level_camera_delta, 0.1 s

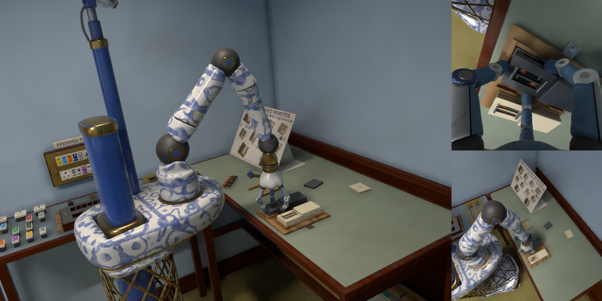R 89 719 1313, -2 100 2, 90 1 44, 59, tips 0 -38 146, 33 18 146, -33 18 146. Base. Camera 760, -4 34 94, 99 13 0

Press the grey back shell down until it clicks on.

R500497500500500500485t500508498i489494497m511494497 B500500500
